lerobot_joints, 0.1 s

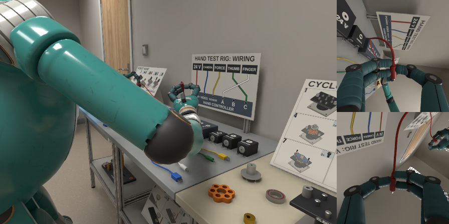R joints 46 49 -54 91 39 44 -92, 536 -70 1020, 43 76 48, -72 61 -32, 5, tips 0 -12 128, 12 10 130, -12 11 129. L joints 15 52 4 101 -58 43 -65, 525 283 992, 64 -76 -8, 8 -3 100, 5, tips 0 13 128, 12 -9 130, -12 -10 130. Torso joints 469. Base. Camera 26 -729 1126, 54 80 -25, 83 -56 1
{"right_j1.pos": 45.9, "right_j2.pos": 49.0, "right_j3.pos": -54.3, "right_j4.pos": 90.9, "right_j5.pos": 39.3, "right_j6.pos": 43.7, "right_j7.pos": -91.6, "right_grip.pos": 4, "right_thumb_x.pos": 0.0, "right_thumb_y.pos": -12.1, "right_thumb_z.pos": 127.9, "right_index_x.pos": 11.5, "right_index_y.pos": 9.7, "right_index_z.pos": 129.6, "right_middle_x.pos": -11.5, "right_middle_y.pos": 11.0, "right_middle_z.pos": 129.3, "left_j1.pos": 15.1, "left_j2.pos": 51.6, "left_j3.pos": 3.8, "left_j4.pos": 100.6, "left_j5.pos": -57.9, "left_j6.pos": 42.7, "left_j7.pos": -64.8, "left_grip.pos": 4, "left_thumb_x.pos": 0.0, "left_thumb_y.pos": 12.5, "left_thumb_z.pos": 128.3, "left_index_x.pos": 11.5, "left_index_y.pos": -9.3, "left_index_z.pos": 130.0, "left_middle_x.pos": -11.5, "left_middle_y.pos": -10.3, "left_middle_z.pos": 129.9, "t1.pos": 468.7, "forward.pos": 0.0, "left.pos": 0.0, "turn_left.pos": 0.0}

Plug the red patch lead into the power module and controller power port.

{"right_j1.pos": 43.0, "right_j2.pos": 45.8, "right_j3.pos": -51.0, "right_j4.pos": 94.1, "right_j5.pos": 46.6, "right_j6.pos": 39.0, "right_j7.pos": -88.8, "right_grip.pos": 0, "right_thumb_x.pos": 0.0, "right_thumb_y.pos": -2.4, "right_thumb_z.pos": 122.2, "right_index_x.pos": 11.5, "right_index_y.pos": 1.1, "right_index_z.pos": 125.1, "right_middle_x.pos": -11.5, "right_middle_y.pos": 2.8, "right_middle_z.pos": 125.1, "left_j1.pos": 14.1, "left_j2.pos": 48.0, "left_j3.pos": 3.7, "left_j4.pos": 99.7, "left_j5.pos": -50.6, "left_j6.pos": 39.0, "left_j7.pos": -53.2, "left_grip.pos": 0, "left_thumb_x.pos": 0.0, "left_thumb_y.pos": 2.2, "left_thumb_z.pos": 121.6, "left_index_x.pos": 11.5, "left_index_y.pos": -0.2, "left_index_z.pos": 125.1, "left_middle_x.pos": -11.5, "left_middle_y.pos": -0.6, "left_middle_z.pos": 124.8, "t1.pos": 468.7, "forward.pos": 0.0, "left.pos": 0.0, "turn_left.pos": 0.0}
